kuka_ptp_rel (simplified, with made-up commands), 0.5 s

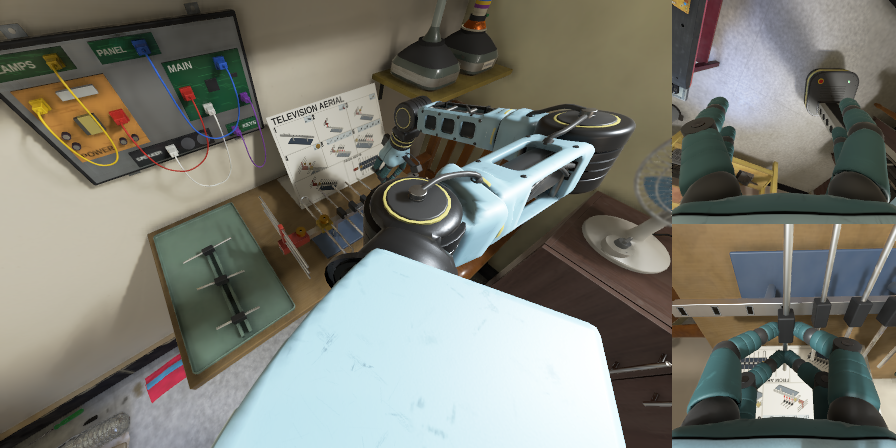R joints 84 134 -101 103 91 -63 -91, 175 -655 926, 18 -11 -98, 51 86 0, 9, tips 19 -10 129, 19 15 130, -19 5 131, -19 -4 131. L joints -67 77 94 122 100 -115 111, 303 439 1112, 0 0 -100, 0 -100 0, 112, tips 19 66 131, 19 -66 131, -19 -66 131, -19 66 131. Torso joints 722. Base. Head -66 52. Camera 81 -69 1416, 25 -56 -79, -91 -41 0

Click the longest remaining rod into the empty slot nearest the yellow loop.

R: PTP_REL {A1 -0.03, A2 -0.10, A3 -0.20, A4 0.09, A5 -0.10, A6 0.23, A7 0.21}
R: GRIP(0.0)
